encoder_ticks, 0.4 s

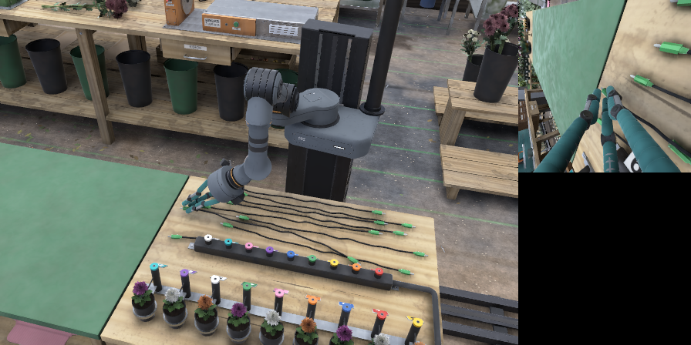R joints 41 -47 47 131 -108 55 14, 491 -288 848, 13 -73 -68, -91 19 -38, 15. Torso joints 734. Base. Camera 1415 286 1861, -73 -27 -63, -36 93 2
2516,1510,2587,3543,822,2678,2211,15,734,0,0,2048

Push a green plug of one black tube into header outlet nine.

2510,1665,2347,3618,1046,2456,1994,0,734,0,0,2048
